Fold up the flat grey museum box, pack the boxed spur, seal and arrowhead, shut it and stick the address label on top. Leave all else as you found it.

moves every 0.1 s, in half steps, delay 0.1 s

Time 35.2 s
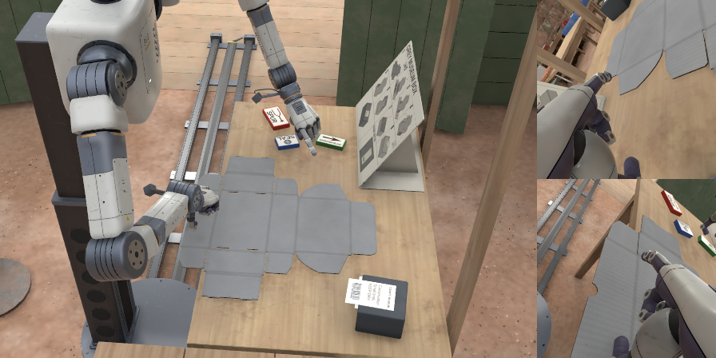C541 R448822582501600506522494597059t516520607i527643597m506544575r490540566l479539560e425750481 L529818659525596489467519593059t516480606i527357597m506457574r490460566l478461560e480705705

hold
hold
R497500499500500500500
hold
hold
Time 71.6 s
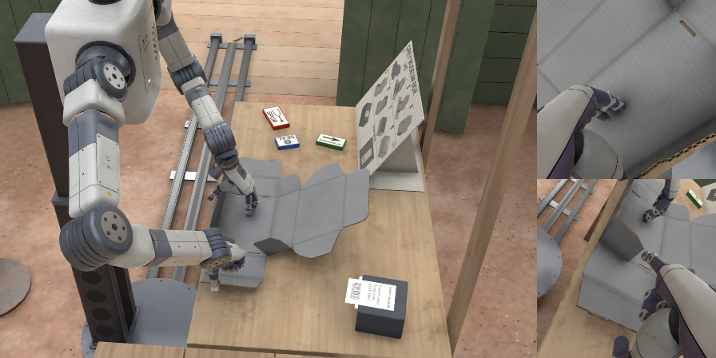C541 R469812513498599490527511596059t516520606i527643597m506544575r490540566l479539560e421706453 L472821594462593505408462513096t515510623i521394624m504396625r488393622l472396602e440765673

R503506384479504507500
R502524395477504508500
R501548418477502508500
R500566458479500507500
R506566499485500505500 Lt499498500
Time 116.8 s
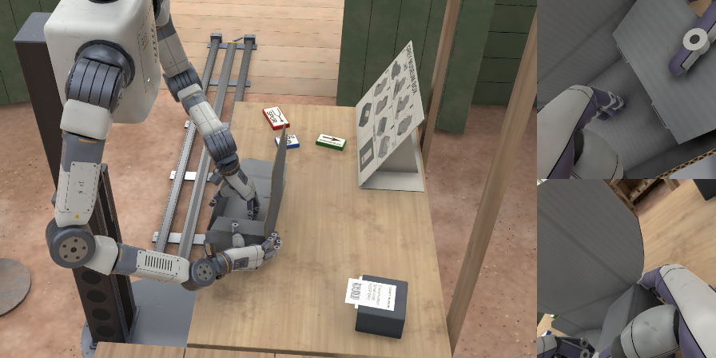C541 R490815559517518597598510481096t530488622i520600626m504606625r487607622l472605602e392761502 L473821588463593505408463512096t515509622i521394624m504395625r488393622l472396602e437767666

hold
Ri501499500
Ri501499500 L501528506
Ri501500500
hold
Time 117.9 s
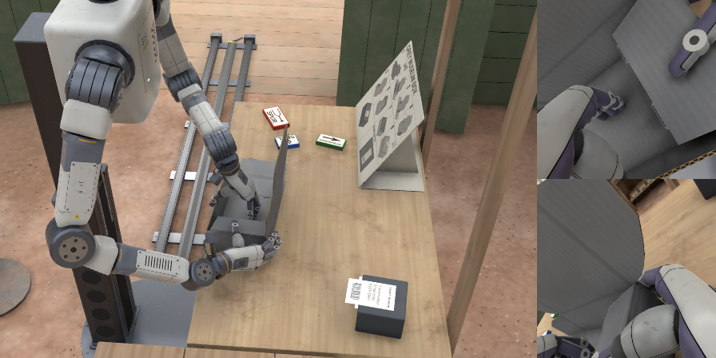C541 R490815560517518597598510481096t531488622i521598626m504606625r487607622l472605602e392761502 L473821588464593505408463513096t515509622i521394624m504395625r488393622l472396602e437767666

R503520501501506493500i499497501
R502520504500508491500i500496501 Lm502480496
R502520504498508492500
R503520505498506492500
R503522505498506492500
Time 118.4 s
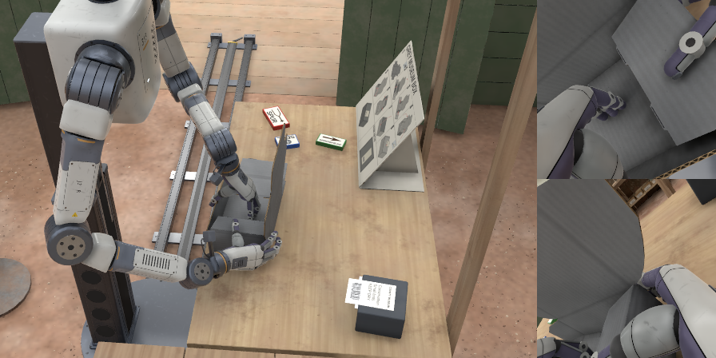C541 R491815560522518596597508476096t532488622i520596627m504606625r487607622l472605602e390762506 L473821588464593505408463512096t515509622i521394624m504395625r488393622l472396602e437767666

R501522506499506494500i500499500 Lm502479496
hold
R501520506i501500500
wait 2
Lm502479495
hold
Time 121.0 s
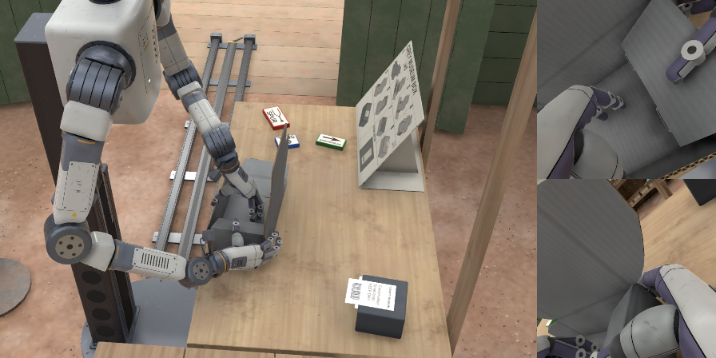C541 R491815560524518596596508475096t533487621i521598626m504606625r487607622l472605602e389763507 L475819587471596497406471516096t515509622i521394624m506375621r488393622l472396602e435766672

Ri499500500 L505486496472496478500m498517504
L504488494475496479500m499513502
L502488490476498480500t499499500m499506501
L502486490477500480500t501499500
Ri500499500 L501486488477500480500
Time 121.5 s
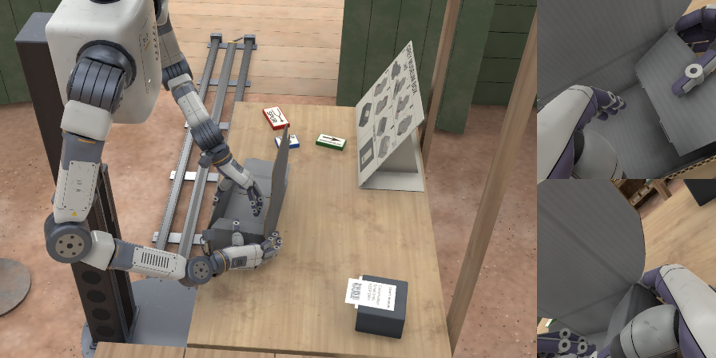C541 R491815560524518595596508474096t533488622i520598626m504606625r487607622l472605602e389763507 L476816585488597477402492517096t512509622i521394624m504393625r488393622l472396602e426765679

L500490485478500481500
L499492478481500482500t503499500
L498492477483500482500e473502499
Ri500499500 L496494473483500482500t504499501
L497496464485500487500t504498501
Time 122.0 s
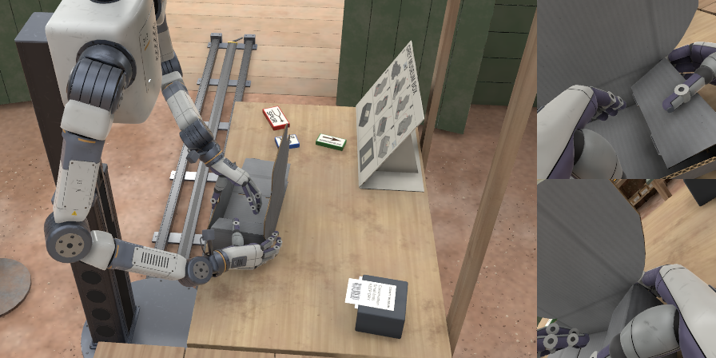C541 R491815560524518595596508474096t533488622i520597626m504606625r487607622l472605602e389763507 L476813581502593463402509518096t512510622i521394624m504393625r488393622l472396602e420764681

L497500451491500495500t504498501
Ri501506499 L497508451496500506500t503497501
Ri501509498 L499516459501500517500t504497501
L501520473504500522500
Ri500504499 L503518483505500524500
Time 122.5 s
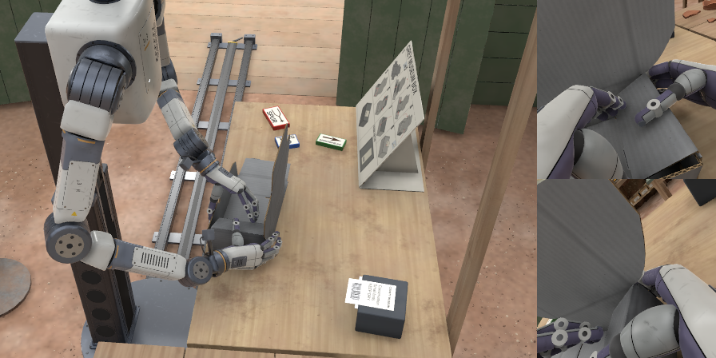C541 R491815560524518595596508474096t533488622i521602625m504606625r487607622l472605602e389763507 L474813571503590456402512518096t515511622i521394624m504393625r488393622l472396602e418767675

L503516492505500524500
R501520502498500492500 L503514492506498526500e536502488
R501520502497500493500 L502518490506498528500
R501520502495502494500 L500522485507500530500i499501500
R500522500495502494500 L498522481506500528500i499502501
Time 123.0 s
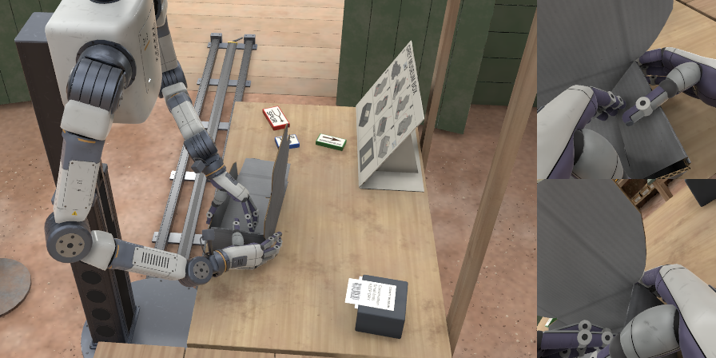C541 R491815561524519595596507475096t532489622i521606624m504606625r487607622l472605602e389763507 L473817569484590460402490517096t516510622i521393624m504393625r488393622l472396602e428768670

L497520479508500523500
R499520498497500493500 L497514484507500515500t501498500
hold
L500506496t500499500i501502501
hold
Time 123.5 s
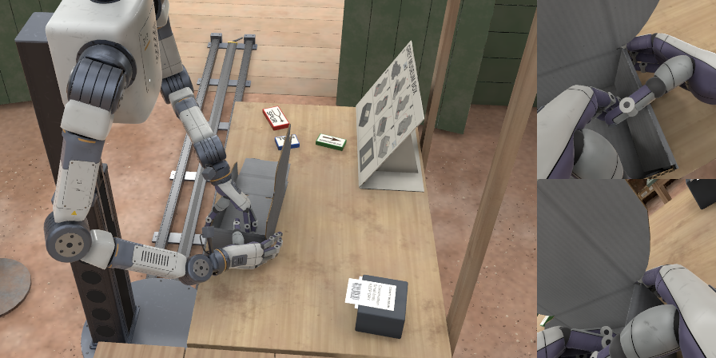C541 R491815561525521595596505474096t532489622i521606624m504606625r487607622l472605602e389763508 L472819566472589463404477516096t517509622i520394624m504393625r488393622l472396602e430769665

hold
hold
hold
Ri500499500
hold
Lt500499501
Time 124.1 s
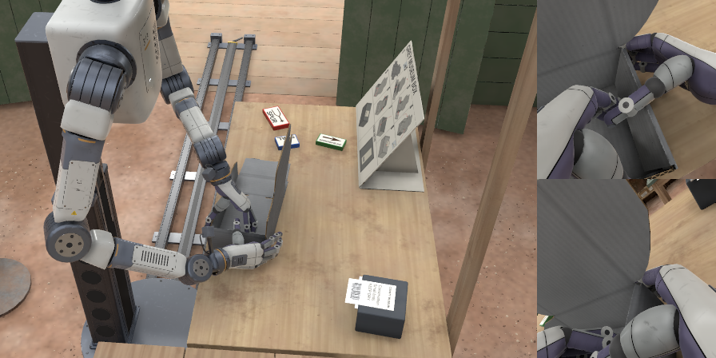C541 R491815561525522594596505474096t532489622i521606624m504606625r487607622l472605602e389763508 L472819566472589463404477516096t516509622i521394624m504393625r488393622l472396602e430769665

Ri500499500
R498520496
Ri500498501 Lt500497501
Ri500499500
Ri500497501 Li501501500
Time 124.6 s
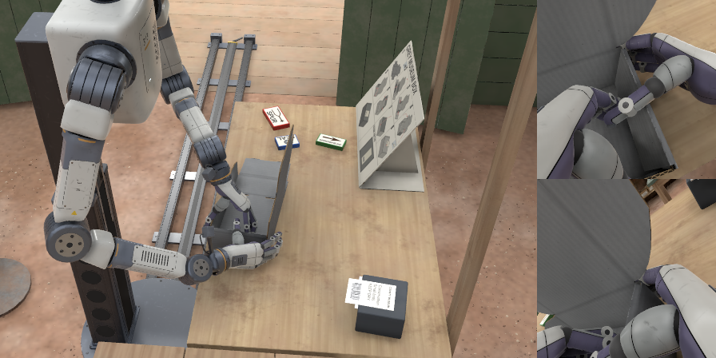C541 R491815561524522595596505474096t532489622i521606624m504606625r487607622l472605602e389763508 L472819566472589463404477516096t516511622i521394624m504393625r488393622l472396602e430769665

Ri500495501
Ri500493502
Ri500492502
Ri500493502 Lt499498500i501497499
R498520496502500495500i500494502 Li501496499
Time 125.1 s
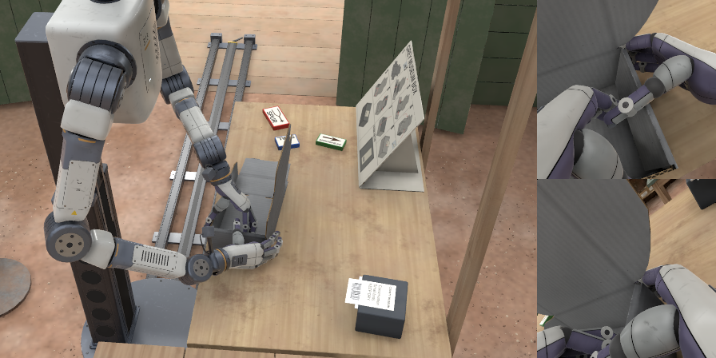C541 R491815561525522594596505474096t532489622i521598626m504606625r487607622l472605602e389763508 L472819566472589463404477516096t515510623i521398625m504393625r488393622l472396602e430769665

Ri500495502 L501504497503502501500i501495498
L500506491506502504500i501495498
Ri500497500 L499508483510502507500t500499500
Ri500497500 L496508478513504505500i501495498
Ri500498500 L495508476514504502500
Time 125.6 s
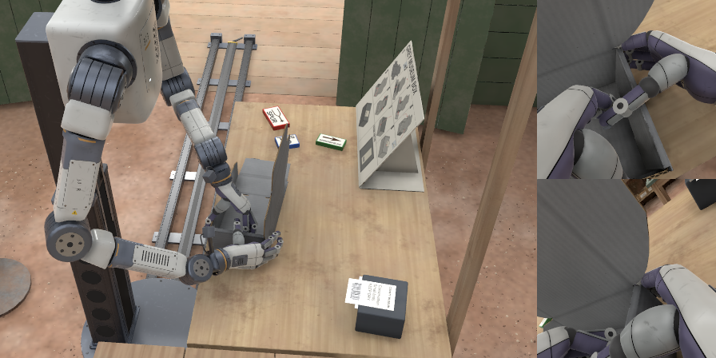C541 R491816561525521594596505473096t532488622i521597626m504606625r487607622l472605602e389763508 L471820564470590468405474516096t514509622i521396625m504393625r488393622l472396602e432769661

Ri500498500 L498506477513504500500t502499501i501495498
Ri500498501 L500504480i501495498
Ri500497501 L500504485504502500500t503498501
R498520496 L499504487
R497522499i499498500 Lt503497501i503495498
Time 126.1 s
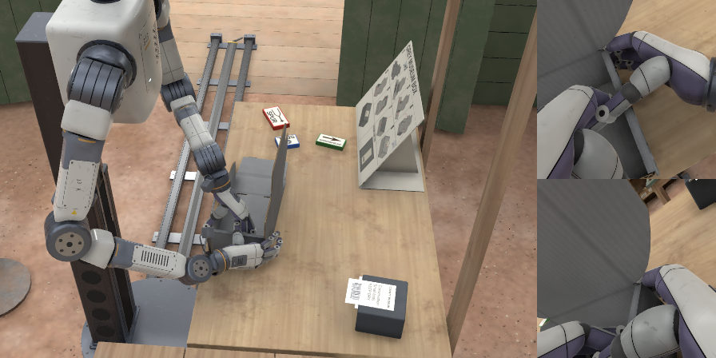C541 R491816561525521594596505473096t530489622i521598626m504606625r487607622l472605602e389763508 L470820561470591473405473516096t515510622i519394624m504393625r488393622l472396602e433770656

R497524497499498494500i499498500
R498526496i499498501 Li504496498
R497528495i499497501
R497530495501500493500 Li505496499
R496532495i499496500
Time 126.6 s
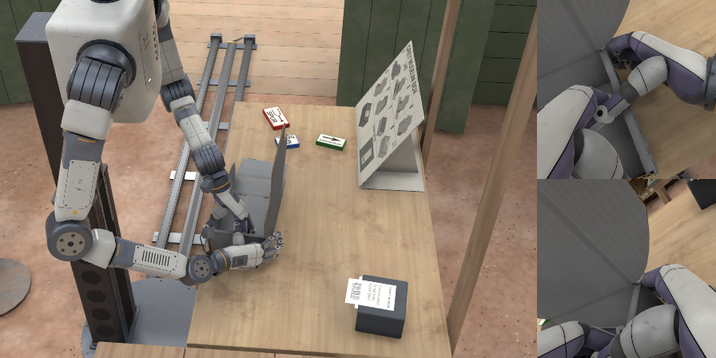C541 R492816561525522594596504474096t533488621i521598626m504606625r487607622l472605602e389763509 L470820561470592473405473516096t516510623i519394624m504393625r488393622l472396602e433770656

Ri500499500 Li506496498
hold
Li506497499
L503500492t500498500i506497499
Ri499498500
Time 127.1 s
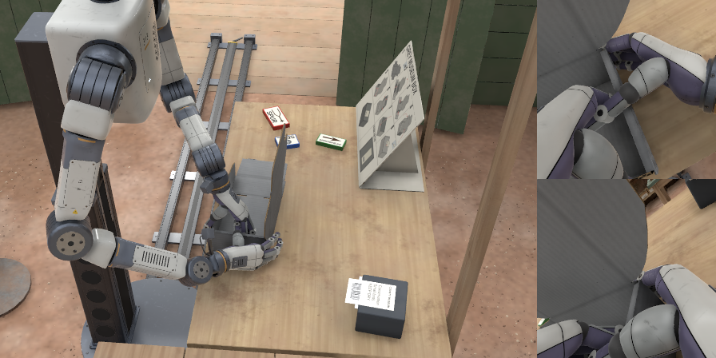C541 R491817561525522594596504473096t534488621i521599626m504606625r487607622l472605602e389763509 L470821561470592473405473515096t517510623i520394624m504393625r488393622l472396602e433770656

Lt499498500
Ri499497500 Li506498499
Ri500498501
Ri500498501
Ri500497501 L503500492500504500500t499499500i506498499
hold
L501500493
Li507497499
R497526497 Lt499499501
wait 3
Lt498497500i506498499
hold
L501500497501504502500
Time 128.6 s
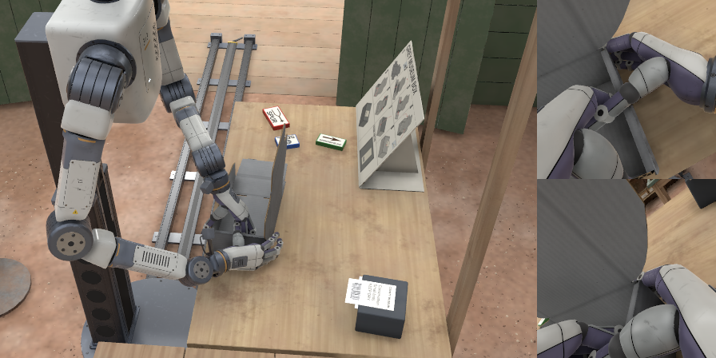C541 R491817561525521594596504473096t534488621i520596626m504606625r487607622l472605602e389763509 L470821561470592474405473515096t515509622i521394624m504393625r488393622l472396602e433770655

R497522497i501497500 L501500511504506505500
R497520497i501497500 L502500528510506508500
R497516497i501498500 L505504544517508514500i504497498e528492518
R497514497i500498501 L506510550522510514500t500502501i498497499
R497512497t482503501 L504518547519508513500t501504501i495498499
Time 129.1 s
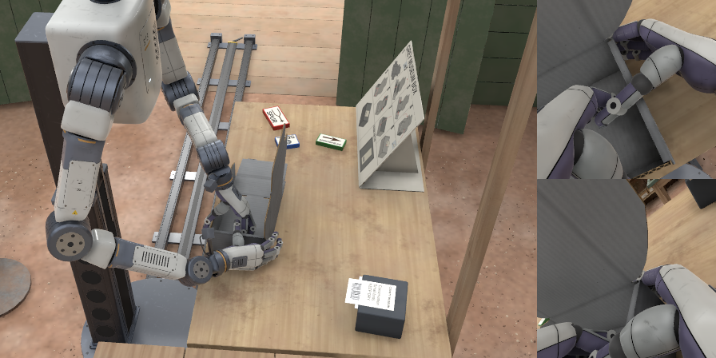C541 R491817561525522594596504473096t533489622i521595626m504606625r487607622l472605602e389763509 L470821567464592483407466516096t514508622i527396625m504393625r488393622l472396602e435769657

R498510496 L498522538516506510500
R497508497i500496501 L494530529513502509500r499500500
R497504497501498497500t484503501 L493534523510502508500i499500500
R498498496503498505500 L493534519r497500500
R502492495506496513500 Lt496496501m496498501
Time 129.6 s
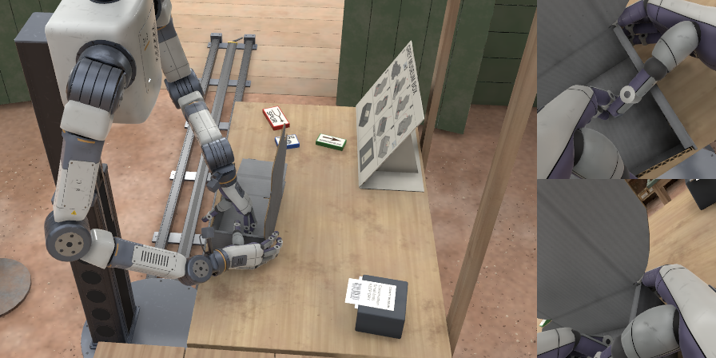C541 R491815561524521595596507474096t525490623i520596626m504606625r487607622l472605602e389762507 L470821571461592492409463517096t518515622i521394624m507396624r490394621l472396602e438768659

R507484492510492522500t489502500 Lt496495501r496499500
R512480488512490525500 Lt496495501m495496501r495499500
R515480480511488524500t499500499 Lm495496502
R511484471508484518500t502496500i500502500 Lt497497501m494495502r495499500
R505490454503476512500t503495500i500510498 Lm494495502
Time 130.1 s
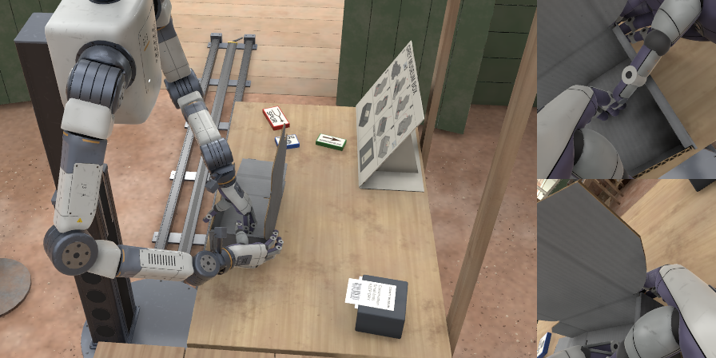C541 R492811557513517598595526483092t516492623i521593627m504606625r487607622l472605602e397757491 L471821571462592492408464517096t515512623i521394624m507396625r487394621l472396602e438768659

R497498435501472506500t500496500i500512497 Lt498496501m493494501r496498500
R491502418496470500500t498499500i500510497 Lr498499500
R486502414490472493500t498500500 Lm492494501
R487498424486478489500t499500500 Lt498496501m491494501r500499500
R487498438485484487500i500501500 Lt499496501m491493501
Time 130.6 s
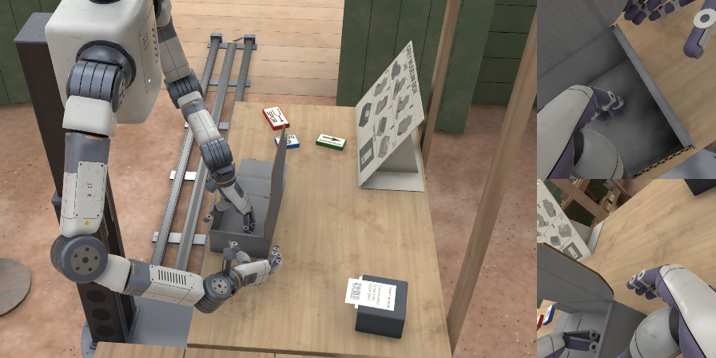C541 R488810540492522597597525503096t515488623i521605624m504606625r487607622l472605602e403749480 L470821571463592492408464518096t514511623i521394624m506396625r485393622l471396602e438768659

R488496446485488487500 Lr501499500
R484496452485488487500 Lm490492500
R476496463484486485500 Lr502499500
R466496474484486485500 Lm490492500r502500500
R462496480484484485500 Lt500497500m490492500r502501500
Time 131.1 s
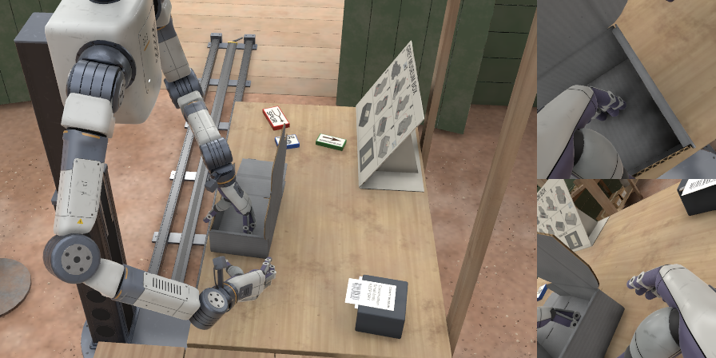C541 R482810529485536592598514511096t515488623i521606624m504606625r487607622l472605602e400744475 L470821571463592491408465518096t514510623i521394624m505395625r487392622l471396602e438768659

R467496482485486487500 Lm490491500
R482496491 Lt500498499m489491499
hold
R503500501 Lm489490499
Lt501503501
Lt501504501m489489499
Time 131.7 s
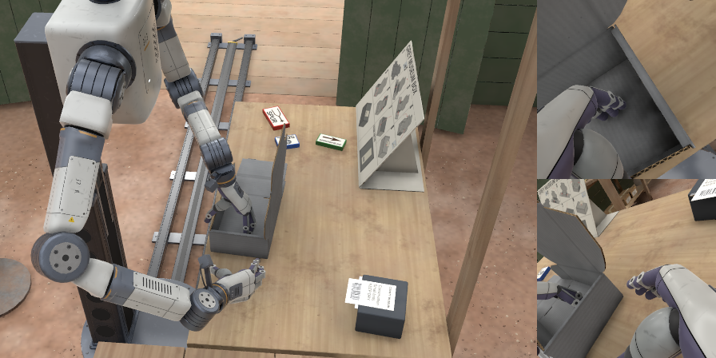C541 R477809526481543589598509516096t515488623i521606624m504606625r487607622l472605602e397741473 L470821571463592491408465519096t514507623i521394624m504396625r488393622l471396602e438768659

hold
R503502503 Lt501501500m489489499
R504502505
Lm489489499
hold
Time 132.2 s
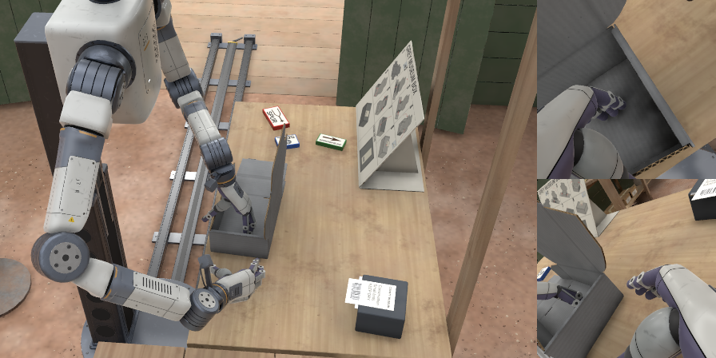C541 R477809527481542589598509516096t515488623i521606624m504606625r487607622l472605602e397741473 L470821571462592491408464519096t515514622i521394624m504395625r488393622l471396602e438768659

Lt501498501m488488499
Lt500497501
R503500501497500499500t500506501i500497501m500496500r500496500l500497501 L496532520i500505501m493496500r500503500l501502501
R493496503490492492500t500516501i500489501m500487500r500488500l501491505 L488508517t500498500i500516501m498509500r500512500l501509505
R482490508479480483500t500516501i500489501r500488500 L482474513i500516501m499511500r500512500
R473486513473472475500t500513500i500488500m500487500r500488500 L485450511505496506500i500513500m500513500r500512500
R468482517471470471500t500512500i500489500m500488500r500488500l500490504e494462474 L501436513504498494500t500501500i500512500m502512500r500512500l500508503
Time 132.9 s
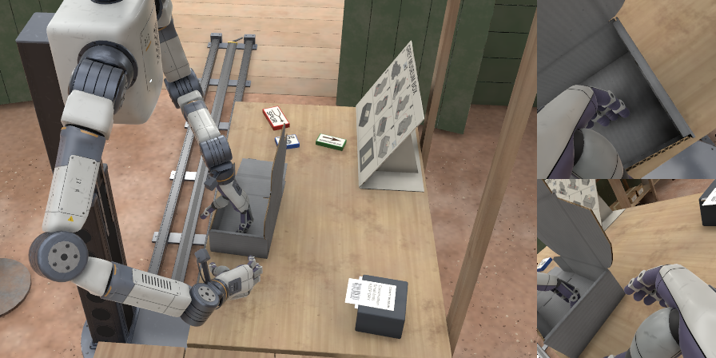C541 R475808528478551583597504523076t515503624i521595626m504594625r488596622l472597606e396739471 L468818573459591493410461517090t515511623i521409625m503403625r488405622l472404606e437768660

R468484517470470470500t500514500i500488500m500488500r500488500l500489502 L510444522504500485500i500513500m501512500r500512500l500508503
R475486518471468471500t500512500i500489500m500488500r500488500l500488502 L514448525504502480500i500505500m500512500r500512500l500510502e515492524
R487488519470468474500t500505500i500489500m500489500r500489500l500489500 L516450526503502479500i500505500m500511500r500505500
R496488520470468474500t500502500i500495500m500495500r500495500l500496500 L516450526503502479500t500483503i500504500m500501500r500505500l500508500
R501488522470468474500t500502500i500495500m500496500r500496500l500496500 L516450526502502477500t500493501i500502500m500502500l500501500
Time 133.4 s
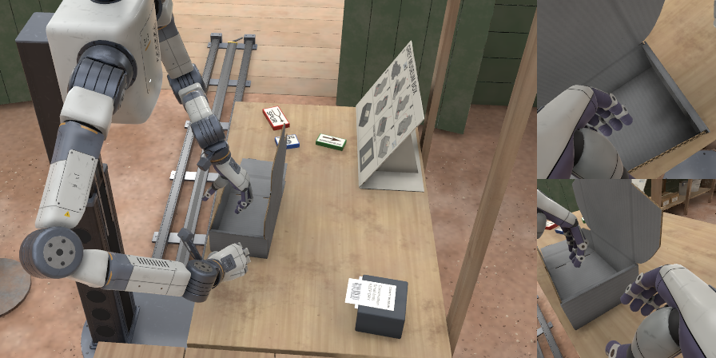C541 R469805531474577558585490551044t515517624i521577626m504576625r488577622l472579609e398730464 L472803579474597496404475516073t515510624i521423625m504420625r488420622l472417609e440767665

R502490523470468474500t500505500m500499500r500498500l500498500 L514450525502504477500t500485501m500503500l500504500
R503490525470468474500t500501500l500499500 L513450527502504475500t500491499i500499500
R505490529471468471500t500505499i500496499m500498500l500499500 L514450526502506475500t500489500
R504490531475468470500t500499500i500499500m500499500 L514450526501506473500t500489500
R503492536477468469500 L515450524501506473500t500495500i500503500m500501500e515488528
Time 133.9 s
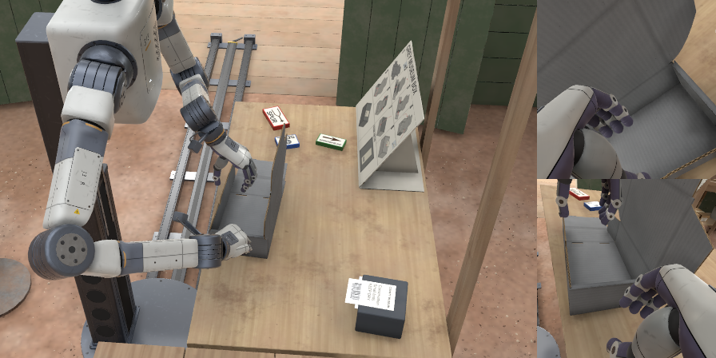C541 R470803537482593531566488574036t515522624i521573625m504574625r488575622l472578609e404727461 L476791585495600498402496520053t515491625i521423625m504423625r488422622l472421609e442765671

R504494538479466470500i500502500m500501500 L515450522499506474500t501484499i500509499m500504499e515486528
R506494541482462471500 L517450518499506474500t500495500i500499500m500499500e517486527
R513500551484460474500 L522450514497506475500i500497500m500499500
R519506560485458478500 L524450509495506476500
R528524564480462485500 L529450504494504478500
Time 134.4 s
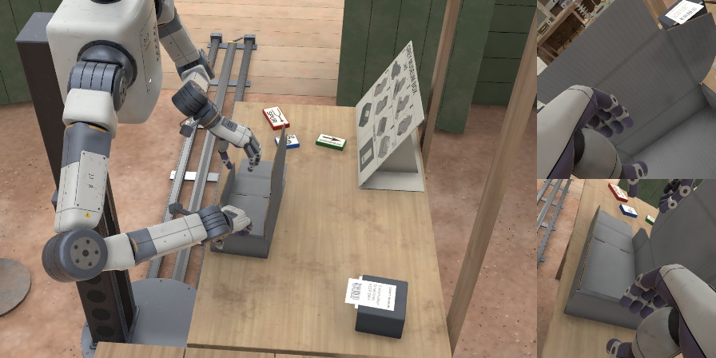C541 R473803547498599514536488592040t515520624i521574625m504574625r488575622l472577609e410734466 L481779589516599496404517524044t515483625i521424625m504424625r488422622l472421609e445762677

R531544563471466494500 L533452500495504480500
R525570548463478502500 L537456498496504482500
R514590526459490506500 L539458498495504485500
R504588509468498506500 L528472498498502490500
R499568503 L512486497e515494500
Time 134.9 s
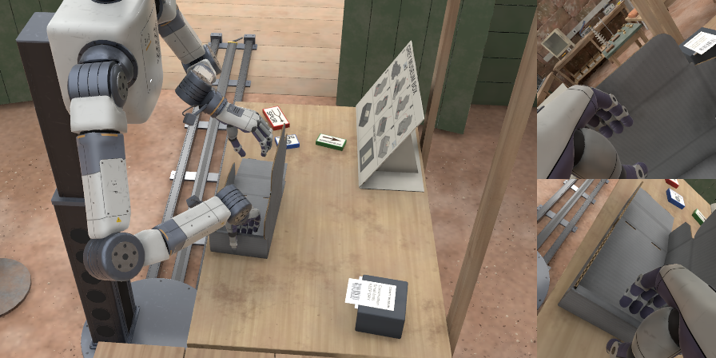C541 R478819556497599486520515597040t515520624i521575625m504574625r488575622l472577609e422751481 L490768589530595492409531526045t515483625i521423625m504424625r488422622l472421609e450760678

R499548498 L501498497499500498500e509498500
R497538499 Le503498503
R500530500
R499528498
R497530495i500504502
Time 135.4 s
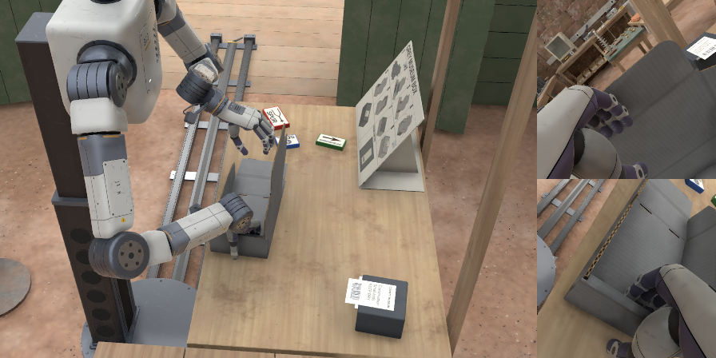C541 R478826556497599485520515597036t515520624i521570624m504572624r488575622l472577609e422753484 L490768589531595491409532526045t515483625i521423625m504424625r488422622l472421609e451759678

Rm500504502
Ri500509503m500506503
Ri500511503m500507503
Ri501513503m500509503
Ri501514503m500509503
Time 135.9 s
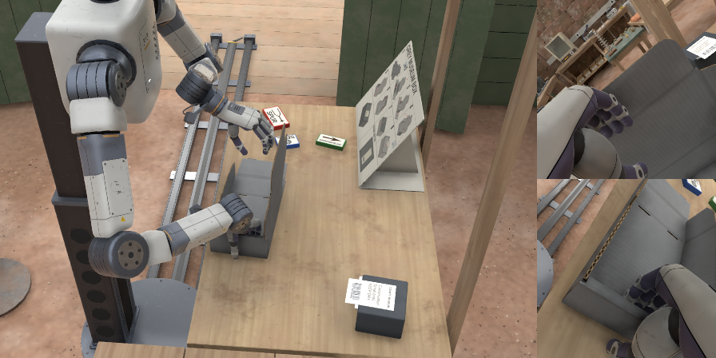C541 R478826557497599487520513597034t515520624i521568623m504570624r488575622l472577609e422753484 L490768589531595491409532526045t515483625i521423625m504424625r488422622l472421609e451759678

Ri500515503m500510503
Ri500516503m500510503 L508500498
Ri500517504m500511504
Ri500518503m499511504 L508502498
Ri500519503m499511504
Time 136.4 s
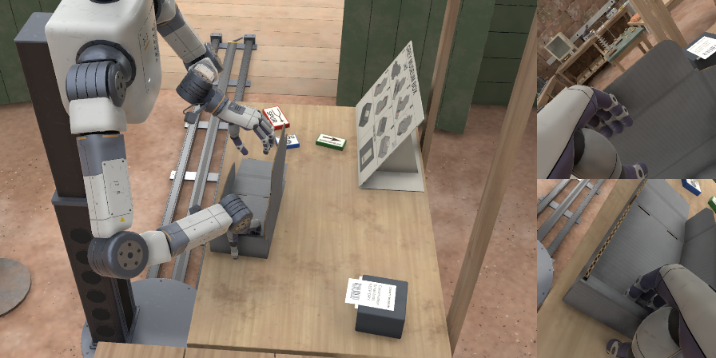C541 R478826557497599487520513597036t515520624i521569625m504572625r488575622l472577609e422753484 L490768589531595491409532526045t515483625i521423625m504424625r488422622l472421609e451759678

Ri500520502m499511503
Ri500521502
Ri500522501m499512503 L509482496498496496500t500495500i500505500m500505500r500505500l500504500
Ri500523501 L515438491497488488500
Ri500523501 L536406483495482485500t500495500i500505500r500505500l500504500
Ri500524501 L573412477498484496500i500501500m500501500r500503500l500503500e562494416
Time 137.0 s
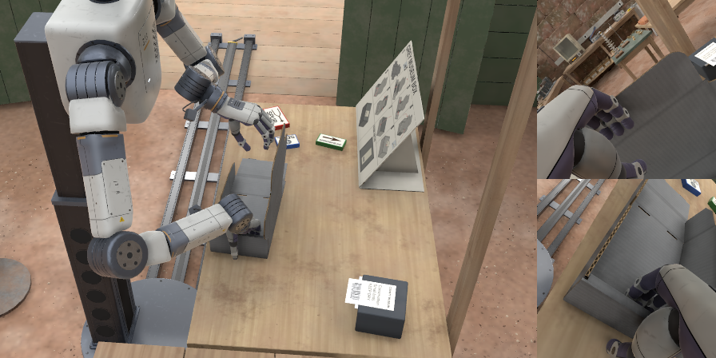C541 R478826556497599487520513597037t515520624i521570625m504574625r488575622l472577609e422753484 L492758587537593492410538520036t515479625i521428625m504428625r488427622l472424609e454760671

Ri501525500 L594448479504490514500t500491498i500504499m500502499e569482430
Ri501525500 L584494485506496528500t500497499i500501500m500501500l500502500
Ri501526500m499511502 L552532493505498531500t500492499i500504500m500502500
L522558499504500522500t500501501i500499501m500499501
Ri501527500 L507560501501500513500t500504501m500500501
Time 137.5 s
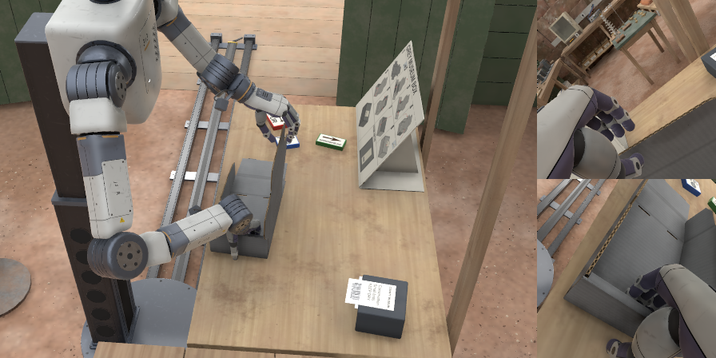C541 R478826556498599487520513597038t515520624i521571625m504575625r488575622l472577609e422752484 L506757584521598497404521517026t515472624i521431625m504430625r488429622l472427609e462758661

L503540501
Ri501527500
Ri501528499m499510503
hold
Ri501529499
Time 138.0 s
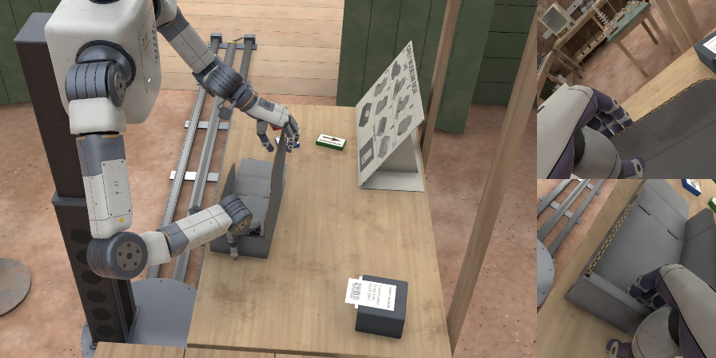C541 R478826556498599487520513597039t515520624i521573625m504575625r488575622l472577609e422752483 L506762584519598497403520517032t515477624i521429626m504429626r488429622l472427609e460759662

hold
L508504503
Rm499508503
Ri500515500 L508504503
Ri500509500m500505502
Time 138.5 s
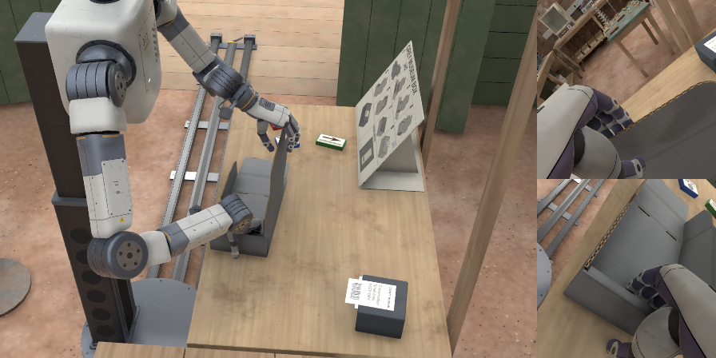C541 R479825557498599489520511597050t515519624i522590625m503578626r488575622l472577609e422752484 L506762585519598496403520516032t515477624i521429626m504429626r488429622l472427609e460759663

Ri499504501m500504502
Ri499501501m500503501
Ri499498501m500502501
Ri499495501m501502501 Lt500495500i500506500m500506500r500505500l500505500
Ri499493501m501501501
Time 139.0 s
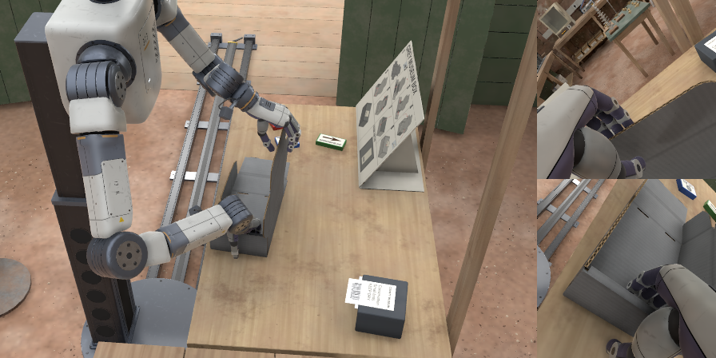C541 R479825557498599490520510597048t515519624i521588626m503578627r488575622l472577609e422752483 L506762585519598496403520516031t515476625i521430626m504430626r488429622l472428609e460759663

R495534489i499490500m501501500 Lt500495500i500506500m500506500r500505500l500505500
Ri499489500m500501500 Lt500495500i500506500m500506500r500505500l500506500
Ri499487500m500501500 Lt500496500i500506500m500506500r500505500l500506500
Ri500486500m500500499 Lt499496500i500507500m500506500r500505500l500506500
Ri500485500 Lt499495500i500507500m500506500r500505500l501506500
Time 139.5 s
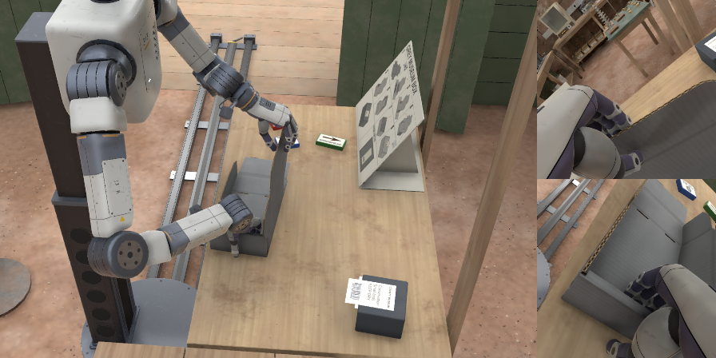C541 R479825558498599490520510597046t515519624i521584626m504577626r488575622l472577609e422753484 L506762585519598496403520516013t515469625i521441626m504440626r488438622l472437609e460759663

Ri500483499m500499499 Lt500495500i500507500m500506500r500505500l501506500
Ri500482499m500498500 Lt500495500i500507499m500506499r500505500l500506500
Ri500481498m500498500 Lt500495500m500506499r500505500l500506500
Ri499480498 Lt500495500r500505500
Ri499478497 Lt500495498i500503499m500501499r500509500l500502499
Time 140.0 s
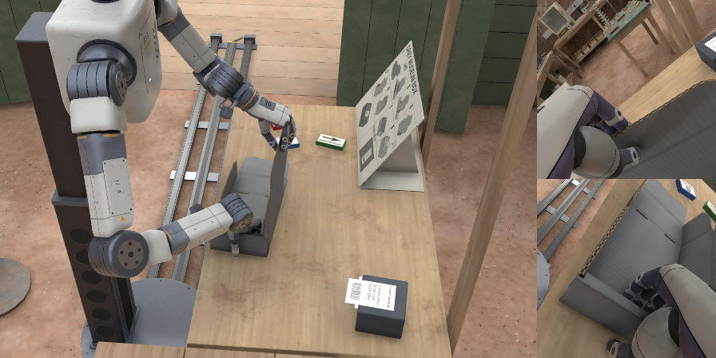C541 R479826559498599490521510597044t515519624i521582626m504575625r488575622l472577609e422753484 L506762585519598496403520517001t515464625i521448625m504448626r488445622l472445610e460759663

Ri499478497 Lt501488495i499506498m500502498l501502499
Ri500478497 Lt502482493i499509497m500503498r500506499l501502499
Lt501482493l500501500
Ri500499500 Lt501482493i499509496m501504498
Ri500505502
